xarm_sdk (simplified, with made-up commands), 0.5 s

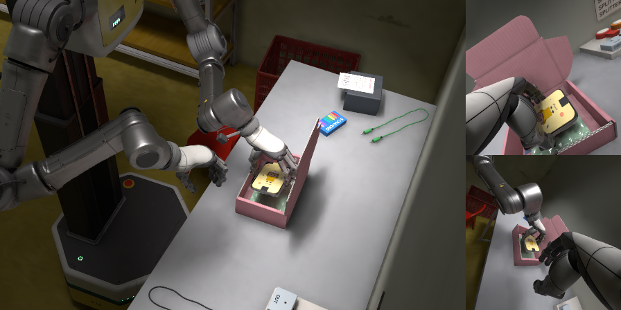R 462 -283 1067, 20 3 -98, 61 78 14, 39, tips 14 23 134, 25 79 135, 6 79 135, -12 79 132. L 583 -91 929, 15 -10 -98, -99 1 -15, 77, tips 11 -6 134, 25 -99 136, 7 -100 134, -11 -98 131. Base. Camera 810 -1095 2152, -21 63 -74, 93 35 3
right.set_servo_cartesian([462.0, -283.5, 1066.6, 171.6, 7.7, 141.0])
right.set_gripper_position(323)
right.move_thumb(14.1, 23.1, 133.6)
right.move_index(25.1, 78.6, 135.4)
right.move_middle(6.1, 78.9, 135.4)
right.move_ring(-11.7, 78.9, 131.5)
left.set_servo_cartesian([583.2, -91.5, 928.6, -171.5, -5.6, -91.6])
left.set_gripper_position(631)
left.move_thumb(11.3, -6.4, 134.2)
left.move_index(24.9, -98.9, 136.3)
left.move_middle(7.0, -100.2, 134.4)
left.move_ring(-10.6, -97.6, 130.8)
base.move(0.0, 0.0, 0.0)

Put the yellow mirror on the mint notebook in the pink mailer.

right.set_servo_cartesian([462.1, -283.3, 1066.5, 171.7, 7.8, 141.0])
right.set_gripper_position(321)
right.move_thumb(14.4, 23.2, 133.7)
right.move_index(25.0, 78.0, 135.4)
right.move_middle(6.0, 78.7, 135.0)
left.set_servo_cartesian([588.3, -91.0, 880.2, -177.2, -5.9, -91.1])
left.set_gripper_position(511)
left.move_thumb(8.8, -26.0, 133.2)
left.move_index(23.8, -86.9, 137.0)
left.move_middle(6.8, -95.0, 133.9)
left.move_ring(-10.3, -95.8, 131.0)
base.move(0.0, -0.1, 0.0)
